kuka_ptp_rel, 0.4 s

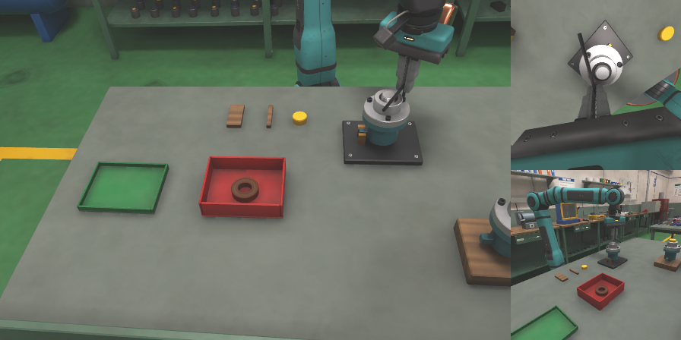R joints -24 -15 110 1 86 -129, 460 178 143, -1 1 -100, -46 -89 0, 4. Camera 1178 55 662, -67 -16 -73, -16 98 -7

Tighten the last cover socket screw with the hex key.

PTP_REL {A1 -0.02, A2 -0.05, A3 0.50, A4 0.09, A5 -0.57, A6 -2.68}
GRIP(0.4)
